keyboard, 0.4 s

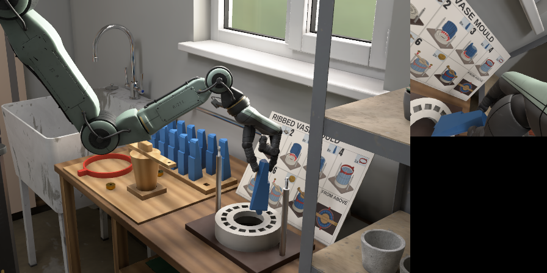R 157 584 1327, 1 94 -34, 98 6 18, 8, tips 20 38 148, 21 78 150, 8 54 76, -14 51 67. Camera 814, 0 35 94, 100 0 0

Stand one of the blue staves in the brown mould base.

> d12 f2 s23 e26 x8
